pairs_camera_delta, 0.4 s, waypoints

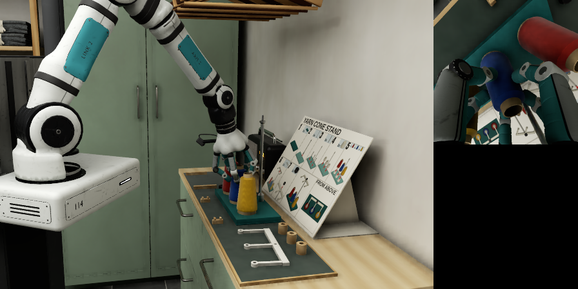R 66 92 1289, 25 90 37, 95 -30 10, 45, tips 0 -32 145, 26 -9 144, 18 24 144, -18 23 145, -30 -10 145. Base. Camera 463, 1 -98 -20

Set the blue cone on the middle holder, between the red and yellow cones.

position x=+1 y=-2 z=-1 rotation rx=+0.0 ry=+0.0 rz=+0.1 grip=+7 thumb thumb_x=+0 thumb_y=-5 thumb_z=+0 index index_x=+6 index_y=-2 index_z=+0 middle middle_x=+3 middle_y=+5 middle_z=+0 ring ring_x=-2 ring_y=+5 ring_z=+0 little little_x=-5 little_y=-2 little_z=+0 | base forward=+0 left=+0 turn_left=+0.0
